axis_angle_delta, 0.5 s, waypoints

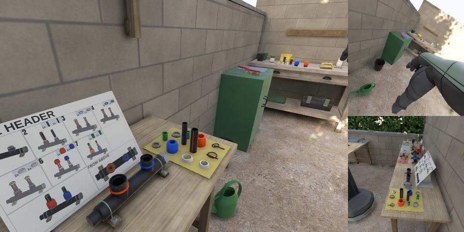R 632 -324 396, 17 -2 -98, 61 -78 12, 115, tips 19 -13 148, 27 125 149, 5 126 150, -16 126 145. Base. Camera 370 463 475, 80 -42 -43, -46 -89 2

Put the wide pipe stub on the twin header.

position: 0.0 0.0 0.1
base: 3.7 0.1 3.2
